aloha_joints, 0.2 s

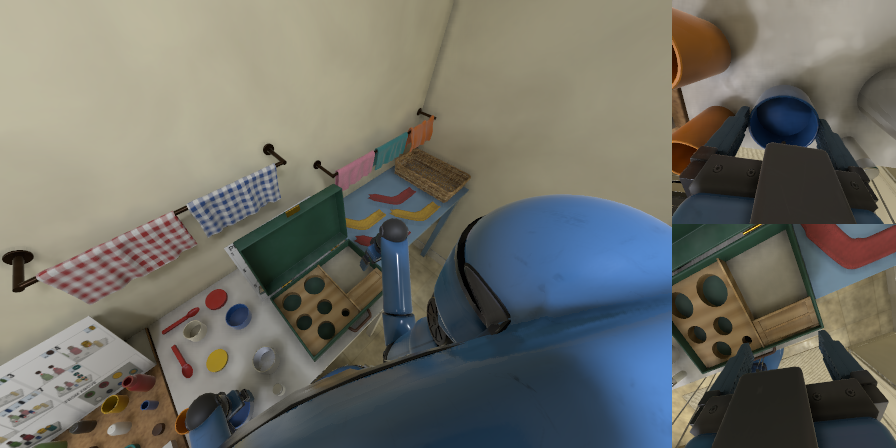R joints 29 -4 123 5 -110 -27, 393 -365 264, 17 0 -99, 0 -100 0, 94. L joints 12 -26 101 0 -74 1, 251 250 44, 0 0 -100, 21 -98 0, 94. Torso joints 845. Base. Head -29 51. Camera 105 -37 986, 55 -31 -78, -49 -87 0
[0.202, -0.460, 1.765, 0.002, -1.299, 0.010, 1.00, 0.507, -0.072, 2.146, 0.088, -1.916, -0.470, 1.00, 0.845, 0.000, 0.000, 0.000, -0.513, 0.888]

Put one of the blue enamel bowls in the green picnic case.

[0.199, -0.457, 1.763, 0.001, -1.301, 0.013, 0.94, 0.506, -0.072, 2.146, 0.088, -1.916, -0.470, 1.00, 0.845, 0.000, 0.000, 0.000, -0.513, 0.888]
